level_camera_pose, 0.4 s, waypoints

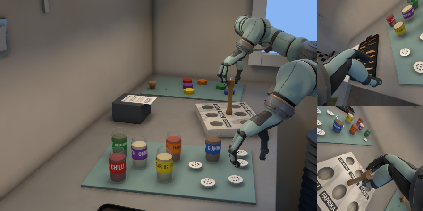R 250 374 1248, 0 100 0, -96 1 -29, 27, tips 9 18 105, 20 58 106, 4 56 105. L 197 393 727, 0 100 0, 93 0 36, 55, tips 12 -5 104, 20 -73 106, 5 -73 105. Base. Camera 530, 0 35 94, 100 1 0
R562593562500600500404501471027t500500500i500500500m500500500 L549598432500600500593500536055t500500500i500500500m500500500 B500500500

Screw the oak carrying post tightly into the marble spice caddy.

R562593562500600500463500407029t503501499i500501500m501503500 Li500501500
